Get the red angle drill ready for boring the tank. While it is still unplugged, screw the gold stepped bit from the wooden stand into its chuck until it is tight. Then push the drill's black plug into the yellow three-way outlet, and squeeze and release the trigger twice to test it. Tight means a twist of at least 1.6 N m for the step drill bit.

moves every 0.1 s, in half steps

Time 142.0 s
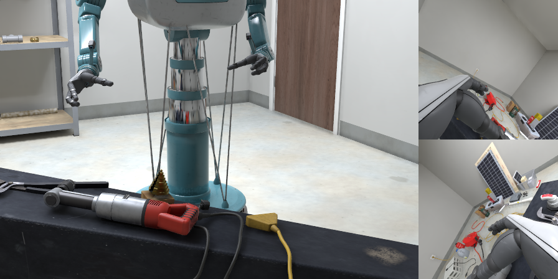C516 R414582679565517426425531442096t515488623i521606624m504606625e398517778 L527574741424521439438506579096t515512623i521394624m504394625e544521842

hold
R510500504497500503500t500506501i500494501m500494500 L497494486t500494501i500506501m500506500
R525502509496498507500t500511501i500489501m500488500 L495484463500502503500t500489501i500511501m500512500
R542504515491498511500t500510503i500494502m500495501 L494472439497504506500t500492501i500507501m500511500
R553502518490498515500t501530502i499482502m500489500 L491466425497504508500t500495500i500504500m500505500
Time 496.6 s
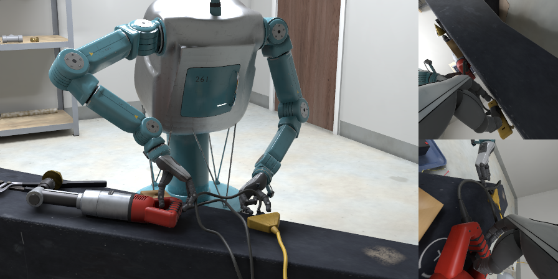C516 R475656641486588456599512493051t515514625i521579626m504579625e401563662 L538672672529530409596497529026t515482625i515425626m506456574e577619777

R499520490 L523484553
R497516491 L530478549
R497512494 L538472542
R499508496 L536470532
R500506497 L531470523
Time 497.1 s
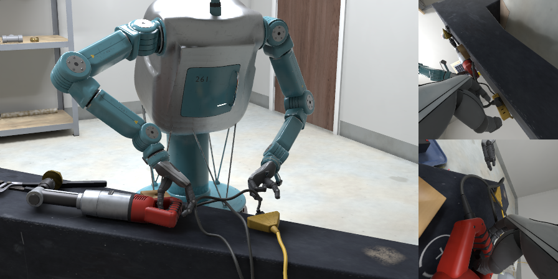C516 R474659639486588455599512493051t515514625i521579626m504579625e403565662 L547665684529530409596497529026t515482625i515424625m506456574e584615790

L520476514
L513484507
L506492503
L503496500
hold
hold
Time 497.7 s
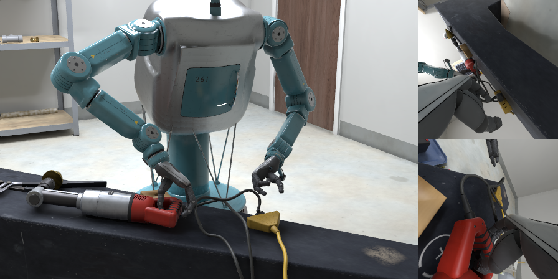C516 R474660638486588455599512494051t515514625i521579626m504579625e403565662 L549662685529530409596497529026t515482625i515424625m506456574e586613794

hold
Rt500506499i500494499m500495500
hold
Rt500505500i500494500m500495500
Rt500499500i500496500m500495500
Ri500496500m500495500
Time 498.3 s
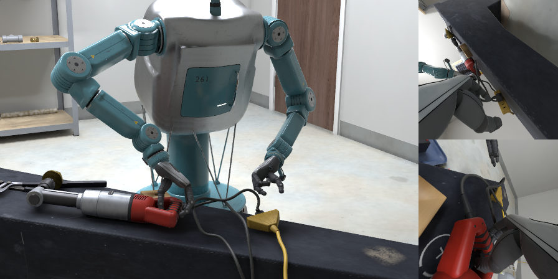C516 R474660638486588455599512493041t515516624i521571625m504572625e403565662 L549662685529530409596497529026t515482625i515424625m506456574e586613794

Ri500495500m500495500
Ri500495500m500495500
Ri501500500m500495500
Rt500501500i500499500m500499500
Rt502524495i499485495m500493497
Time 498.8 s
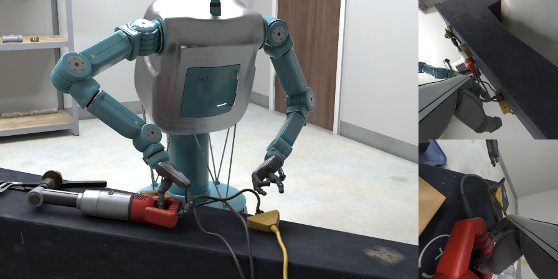C516 R475660638486588455599512493038t515516624i521569626m504568626e403565662 L549662685529530409596497529026t515482625i515424625m506456574e586613794

Rt504545485i499471489m501486494
Rt507557471i499461481m501479491
Ri498462481m501480491
Rt507551471i497461480m500479491
Rt507552470i498460480m500478491
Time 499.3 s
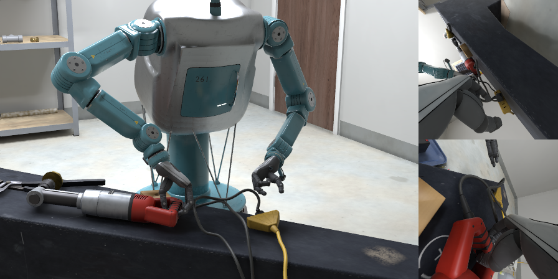C516 R475659639487588455599512494026t516525624i521566625m503565625e403565662 L549662685529530409596497529026t515482625i515424625m506456574e586613794

Rt507553469i498459479m501476490
Rt508554468i498457478m502475489
hold
hold
hold
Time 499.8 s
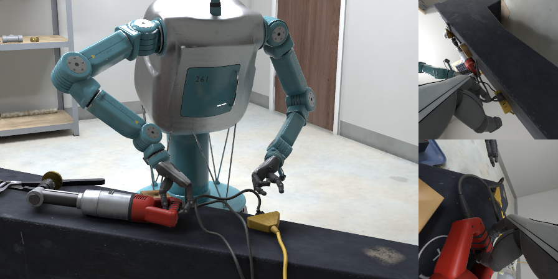C516 R475659638487588455599511493026t517524624i522565626m510565626e403565662 L549662685529530409596497529026t515482625i515424625m506456574e586613794

Rt507556467i497457477m495474489
hold
hold
hold
hold
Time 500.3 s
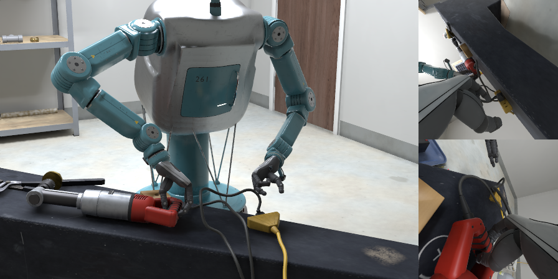C516 R475659638487588455599511494026t516524624i521565626m507564627e403565662 L549662685529530409596497529026t515482625i515424625m506456574e586613794

R500500500500500500500
hold
hold
hold
hold
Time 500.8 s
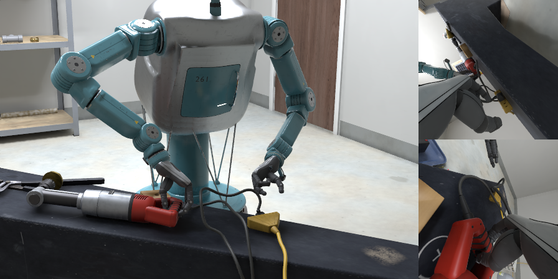C516 R475659638488588455599511494026t516524624i521565626m507564627e403565662 L549662685529530409596497529026t515482625i515424625m506456574e586613794

hold
hold
R500500500500500500500
hold
hold
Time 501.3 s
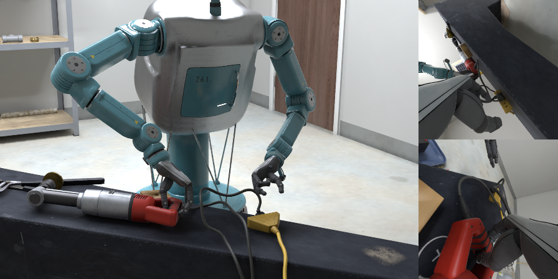C516 R475659638488588455599511494026t516524624i521565626m507564627e403565662 L549662685529530409596497529026t515482625i515424625m506456574e586613794

hold
hold
hold
Rt506554470i498461479m498476488
Rt502527492i499481494m498489496
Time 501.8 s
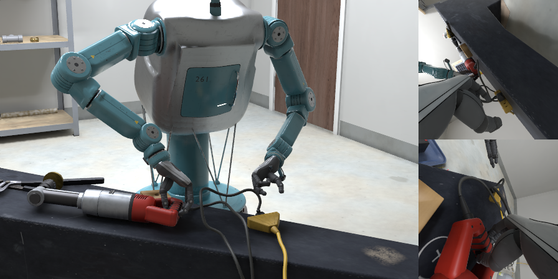C516 R475659639488588455599511494026t515524624i521565626m503564627e403566662 L549662685529530409596497529026t515482625i515424625m506456574e586613794

Rt501500500i501500500m502500500
R499500499t501499500i500501500m505501500
Rt500499500i500501500m502501500
Rt500502499i500501499m501501499
Rt500501499i500502499m501502499
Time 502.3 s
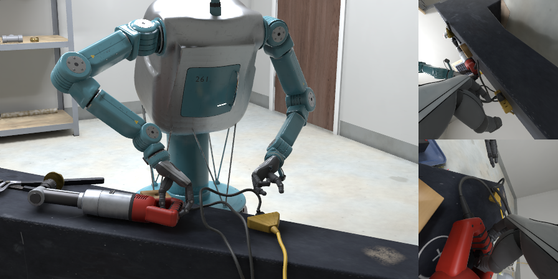C516 R475659638487588455599511494037t516517625i521569627m507568627e403565662 L549662685529530409596497529026t515482625i515424625m506456574e586613794

Rt499499499i500507498m499508498
Rt499495500i499512499m499513498
Rt499495500m497511499
Rt499497500i500504500m498505500
Rt500501500m498500500
